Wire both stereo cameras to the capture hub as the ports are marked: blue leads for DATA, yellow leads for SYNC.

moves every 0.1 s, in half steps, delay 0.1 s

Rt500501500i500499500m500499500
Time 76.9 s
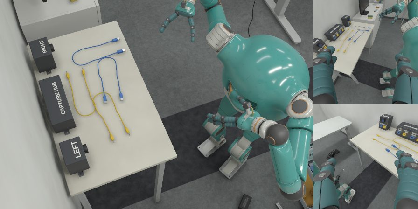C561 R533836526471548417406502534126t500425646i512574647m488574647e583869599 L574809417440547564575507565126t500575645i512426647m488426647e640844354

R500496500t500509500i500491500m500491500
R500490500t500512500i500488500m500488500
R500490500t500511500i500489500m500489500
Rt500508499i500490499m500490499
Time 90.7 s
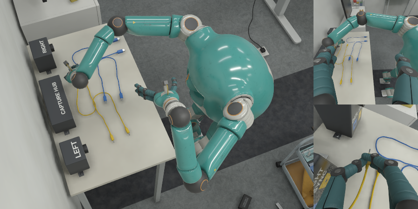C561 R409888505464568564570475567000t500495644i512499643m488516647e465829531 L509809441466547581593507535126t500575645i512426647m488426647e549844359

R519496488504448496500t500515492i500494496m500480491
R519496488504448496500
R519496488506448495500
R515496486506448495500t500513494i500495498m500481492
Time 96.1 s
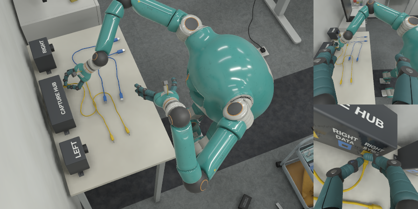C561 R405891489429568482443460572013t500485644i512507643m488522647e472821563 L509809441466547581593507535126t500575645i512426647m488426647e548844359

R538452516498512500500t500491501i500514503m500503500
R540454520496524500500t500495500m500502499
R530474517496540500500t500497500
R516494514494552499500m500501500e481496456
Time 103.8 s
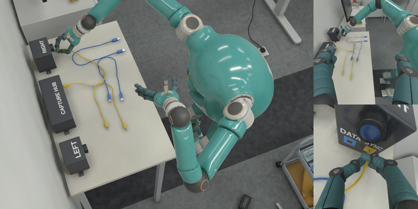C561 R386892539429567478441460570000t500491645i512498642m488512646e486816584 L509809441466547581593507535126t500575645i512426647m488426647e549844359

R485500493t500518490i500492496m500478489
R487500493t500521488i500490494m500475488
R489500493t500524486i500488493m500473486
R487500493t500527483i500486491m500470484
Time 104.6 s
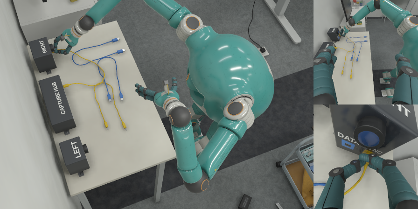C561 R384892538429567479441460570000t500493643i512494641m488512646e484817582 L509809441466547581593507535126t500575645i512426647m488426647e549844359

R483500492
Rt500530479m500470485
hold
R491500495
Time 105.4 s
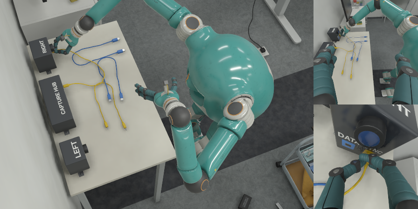C561 R384892538429567479441460570000t500493643i512494641m488513647e484817582 L509809441466547581593507535126t500575645i512426647m488426647e549844359

hold
R498500498
R500500500t500523486i500489493m500476489
R500500502t500508496i500496498m500491497
R498500502t500499500i500501500m500501500
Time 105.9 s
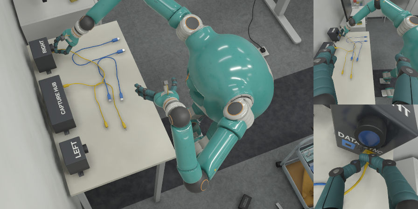C561 R384892538429567479441460570000t500493643i512495641m488513647e484817582 L509809441466547581593507535126t500575645i512426647m488426647e549844359

R498500504t500498500i500502500m500502500
R496500504t500498500i500503500m500503500
R496500504t500497500i500504500m500504500
R501496506t500489501i500519504m500508500
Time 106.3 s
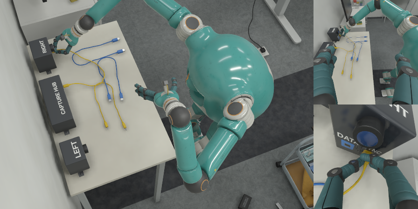C561 R384892539429567478441460570000t500489644i512497641m488515647e484817582 L509809441466547581593507535126t500575645i512426647m488426647e549844359

R511480509t500487501i500521504m500505499
R525464511500502500500t500490501i500515504m500500499
R542452514498510498500t500491501i500514502m500504500
R552450515498522498500t500496500i500510501
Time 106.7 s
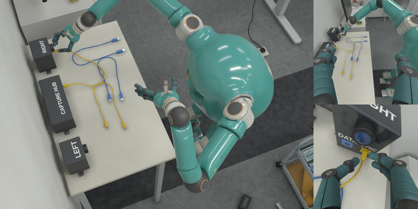C561 R387886541429567479442460571024t500477645i512515645m488520646e487815586 L509809441466547581593507535126t500575645i512426647m488426647e549844359

R548466513498538498500t500498500i500508501
R539486510498550498500
R533494507496554500500
R533496507496556500500m500501500
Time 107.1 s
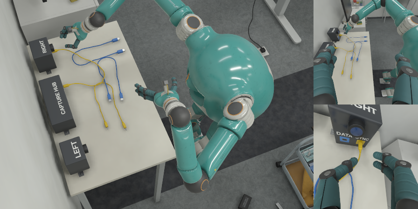C561 R397880545426567501466462586033t500474645i512524646m488524647e494814591 L509809441466547581593507535126t500575645i512426647m488426647e549844359

R533496507496556498500e475488470
R533496507498556498500
R533496507498558500500
R531500509496558500500
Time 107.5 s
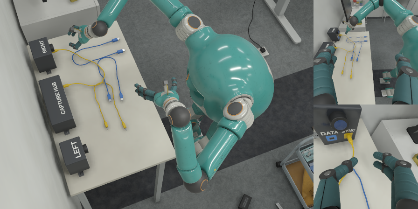C561 R405878547433568530505464593034t500474645i512524647m488525647e489812586 L509809441466547581593507535126t500575645i512426647m488426647e549844359

R531500511496556498500
R531498509498556498500
R531498509498556500500
R531500509498556502500e476494460
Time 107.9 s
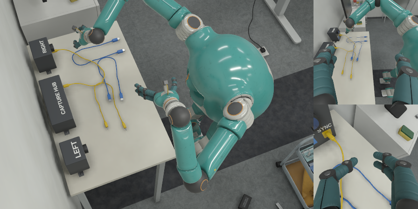C561 R412878550451569553544467584034t500474645i512524647m488525647e482811578 L509809441466547581593507535126t500575645i512426647m488426647e549844359

R531500511498556502500
R531498511496556502500
R531500511496556502500
R529502511498556502500
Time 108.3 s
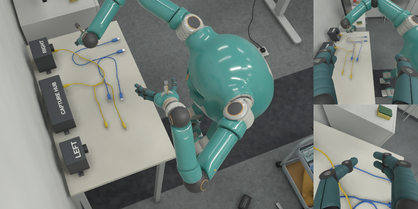C561 R420878553476570568575470558034t500474645i512524647m488525647e478811570 L509809441466547581593507535126t500575645i512426647m488426647e549844359

R529502511498556502500
R529502511498556502500
R529504513500556504500
R529506513500554504500e495506490
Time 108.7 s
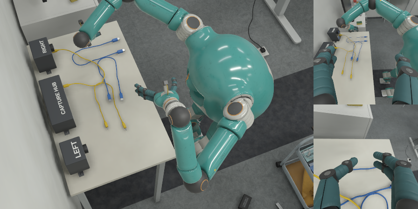C561 R428878555505570571594472521034t500474645i512524647m488525647e475813565 L509809441466547581593507535126t500575645i512426647m488426647e549844359

R532510515498554502500e495498488
R531512513498554502500e497496490
R531514513500554504500e496508498
R532518515502556504500
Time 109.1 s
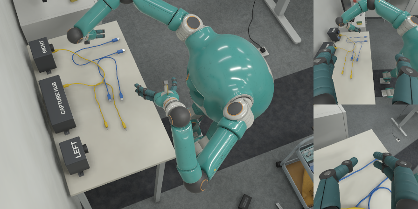C561 R435881558532571563595474481034t500474645i512524647m488525647e474814563 L509809441466547581593507535126t500575645i512426647m488426647e549844359

R532518517500556504500
R532520517500556504500
R532518515500554504500
R530518515500552502500
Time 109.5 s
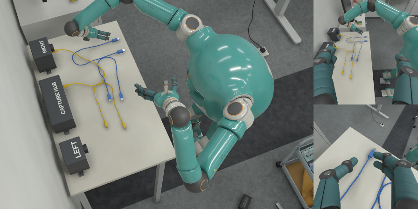C561 R443885561553572545579477443034t500474645i512524647m488525647e474817567 L509809441466547581593507535126t500575645i512426647m488426647e549844359

R526516513500542502500
R519512508500530502500
R510506503500516500500
hold
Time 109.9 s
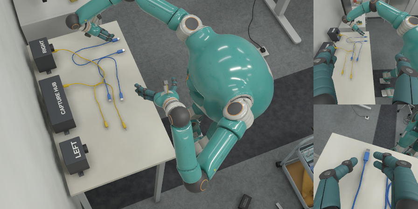C561 R448888563563572528560478423034t500474645i512524647m488525647e477819572 L509809441466547581593507535126t500575645i512426647m488426647e549844359

R500500500500500500500
hold
R500502500t500504500i500496500m500495500
R510514501i500495500
R521526504t500504500i500495500m500495500
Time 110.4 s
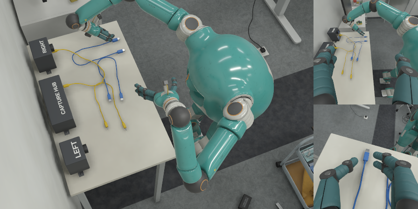C561 R448889563563572528559478422031t500475645i512523647m488523647e477820572 L509809441466547581593507535126t500575645i512426647m488426647e549844359

R525532506500502502500t500504500m500497500
R523534506t500507498i500495498m500494498
R512530503t500502500i500497500m500497500
R504524502t500504500i500496500m500495500
